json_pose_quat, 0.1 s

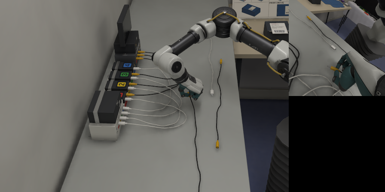R 316 -462 883, 6 -20 -98, -88 45 -14, 0, tips 18 37 106, 19 56 108, 7 46 62, -10 43 55, -22 43 50. Base. Camera 1033 459 1815, -38 -69 -62, -84 54 -8
{"arm": {"position": [0.316, -0.462, 0.883], "rotation": [0.027, 0.516, -0.850, 0.100], "gripper": 0.000, "thumb": [0.018, 0.037, 0.106], "index": [0.019, 0.056, 0.108], "middle": [0.007, 0.046, 0.062], "ring": [-0.010, 0.043, 0.055], "little": [-0.022, 0.043, 0.050]}, "base": [0.000, 0.000, 0.000]}

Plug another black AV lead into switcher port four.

{"arm": {"position": [0.316, -0.463, 0.883], "rotation": [0.025, 0.515, -0.851, 0.099], "thumb": [0.020, 0.050, 0.098], "index": [0.022, 0.042, 0.098]}, "base": [-0.011, -0.017, -0.023]}
